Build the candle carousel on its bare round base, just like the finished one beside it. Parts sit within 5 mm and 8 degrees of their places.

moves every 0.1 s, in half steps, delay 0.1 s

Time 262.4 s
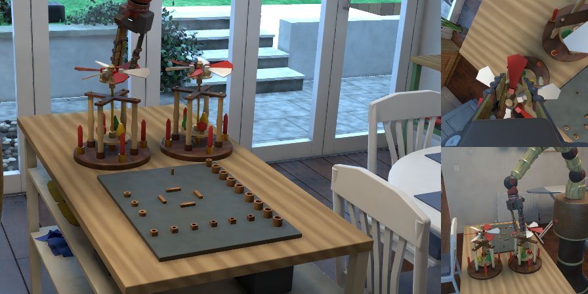C520 R434621761478595523588529463037e395494677

hold
hold
R504472493
R507448485
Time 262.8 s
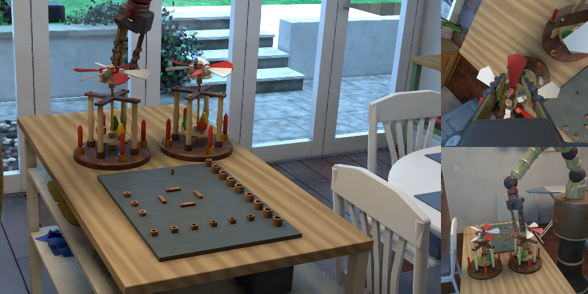C520 R434621761478595523588529463037e395494677

R508426471500500498500
R500428453496500497540
R492434429495500497540
R483448406493500494540
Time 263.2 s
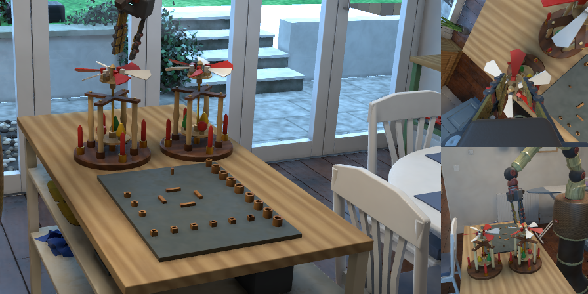C520 R435608754480595522589528463037e392487671

R476464391491500494540
R473472386489500492540
R471482386489500492540
R471486386489500492540
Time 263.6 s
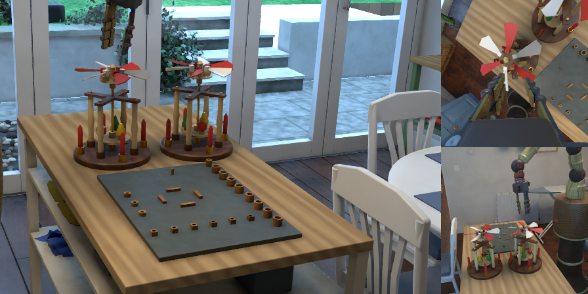C520 R431601733485597517590521461047e384475658

R469492385489500494539
R469494385489500494500
R467500383489498494500
R467500385489498492500
